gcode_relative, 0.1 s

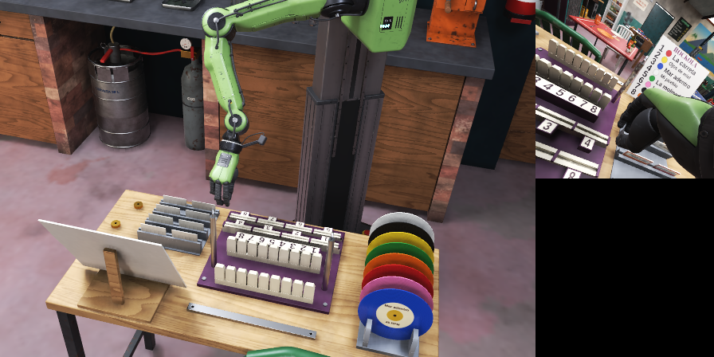R 313 -542 899, 6 -2 -100, 79 -60 6, 12, tips 15 33 124, 23 61 126, 6 61 125, -10 40 66. Base. Camera 1568 -835 1956, -76 25 -60, 28 96 4

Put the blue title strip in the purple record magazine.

G91 G1 X-16.6 Y-10.9 Z-7.9 A0.5 B1.5 C1.3 S12.4
